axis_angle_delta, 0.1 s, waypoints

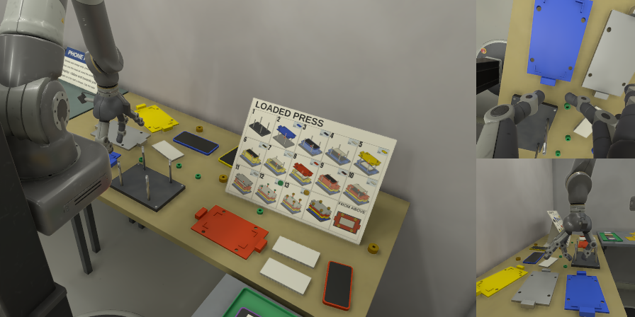R 453 188 85, 0 2 -100, 99 16 1, 37, tips 0 -33 175, 30 122 159, 0 28 177, -30 122 159. Base. Camera -333 -577 794, 75 31 -58, 43 -90 7

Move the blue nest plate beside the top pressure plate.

position: -2.0 0.6 -2.4; rotation: -0.14 0.03 -0.99 9.2; gripper: 4.8; thumb: 0.0 -0.4 0.1; index: 0.0 0.2 -0.2; middle: 0.0 0.7 0.1; ring: 0.0 0.2 -0.2
base: 0.1 0.0 0.0
